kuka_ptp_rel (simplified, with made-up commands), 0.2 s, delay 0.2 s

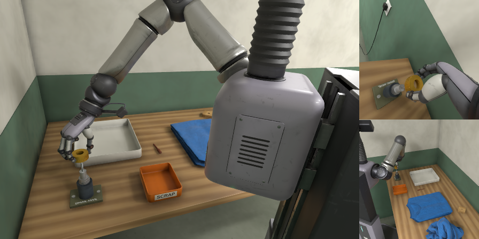R joints 136 10 20 107 39 -19 -99, 476 -1 156, 0 0 -100, 38 93 0, 35, tips 12 14 105, 20 61 105, 5 62 105, -9 36 47. Torso joints 813. Base. Camera 68 414 526, 27 -86 -43, -94 -33 7

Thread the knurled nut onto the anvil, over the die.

PTP_REL {A1 -0.13, A2 0.03, A3 0.01, A4 -0.07, A5 -0.02, A6 0.02, A7 -0.04}
GRIP(19.9)
SET_thumb({thumb_x 0.1, thumb_y -1.3, thumb_z 0.0})
